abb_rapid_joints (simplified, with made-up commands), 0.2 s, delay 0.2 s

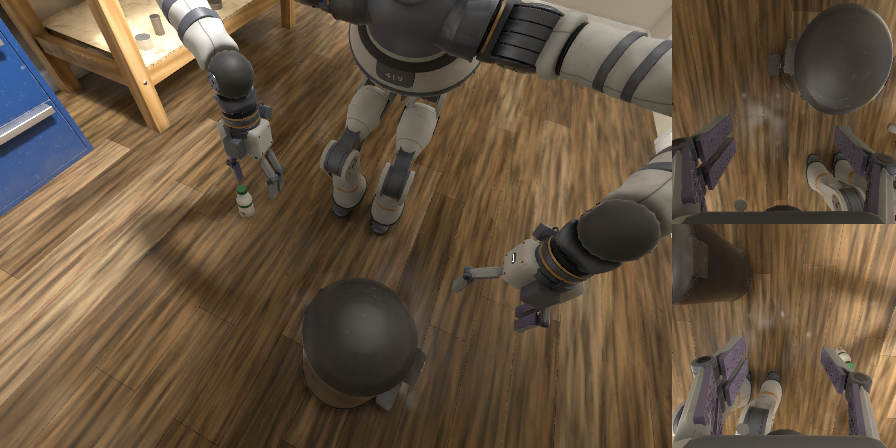R joints 157 41 50 119 -82 -56 65, 428 -164 519, 4 9 -100, 6 -99 -9, 80. L joints 158 63 52 99 -75 -69 29, 486 334 550, 6 -13 -99, 1 -99 13, 104. Torso joints 160. Camera 787 142 1046, -54 -17 -83, -43 90 9
T_ROB_R: MoveAbsJ [156.6,41.4,49.5,118.8,-82.2,-56.1,65.3], v10, fine, tool0;
T_ROB_R: g_MoveTo 80.0;
T_ROB_L: MoveAbsJ [157.8,63.1,51.8,98.5,-74.7,-68.9,29.3], v10, fine, tool0;
T_ROB_L: g_MoveTo 104.0;
Set_torso [159.7];

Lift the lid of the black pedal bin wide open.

T_ROB_R: MoveAbsJ [149.4,54.5,39.4,123.2,-99.6,-45.3,60.6], v300, fine, tool0;
T_ROB_R: g_MoveTo 70.0;
T_ROB_L: MoveAbsJ [148.0,64.2,55.1,91.7,-68.8,-57.7,20.0], v200, fine, tool0;
